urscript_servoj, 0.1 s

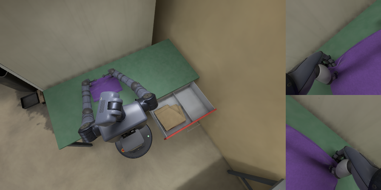R joints 47 4 -42 46 14 -54 32, 694 -92 838, -5 0 -100, 100 1 -5, 12, tips 15 36 123, 21 62 125, 4 63 124, -13 59 122, -28 62 110. L joints 40 6 -23 53 9 -56 18, 691 168 838, -4 0 -100, -100 -1 4, 16, tips 16 -34 122, 21 -64 124, 4 -66 124, -13 -64 122, -28 -66 109. Torso joints 804. Base. Camera -177 -26 2183, 33 -19 -92, -47 -88 1
servoj([0.8152, 0.0640, -0.7283, 0.8013, 0.2502, -0.9387, 0.5577]) # right
rq_move(223) # right
set_thumb([0.015, 0.036, 0.123]) # right
set_index([0.021, 0.062, 0.125]) # right
set_middle([0.004, 0.063, 0.124]) # right
set_ring([-0.013, 0.059, 0.122]) # right
set_little([-0.028, 0.062, 0.110]) # right
servoj([0.6939, 0.1059, -0.4047, 0.9196, 0.1531, -0.9723, 0.3133]) # left
rq_move(213) # left
set_thumb([0.016, -0.034, 0.122]) # left
set_index([0.021, -0.064, 0.124]) # left
set_middle([0.004, -0.066, 0.124]) # left
set_ring([-0.013, -0.064, 0.122]) # left
set_little([-0.028, -0.066, 0.109]) # left
set_torso([0.804])
set_base([0.000, 0.000, 0.0000])

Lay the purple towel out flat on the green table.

servoj([0.8167, 0.0620, -0.7285, 0.7931, 0.2508, -0.9349, 0.5562]) # right
rq_move(215) # right
set_thumb([0.015, 0.033, 0.124]) # right
set_middle([0.004, 0.063, 0.125]) # right
set_little([-0.028, 0.060, 0.110]) # right
servoj([0.6957, 0.1045, -0.4050, 0.9124, 0.1531, -0.9669, 0.3124]) # left
rq_move(212) # left
set_thumb([0.015, -0.033, 0.123]) # left
set_index([0.021, -0.064, 0.125]) # left
set_middle([0.004, -0.065, 0.124]) # left
set_ring([-0.013, -0.062, 0.122]) # left
set_little([-0.028, -0.065, 0.109]) # left
set_base([0.000, 0.000, -0.0001])
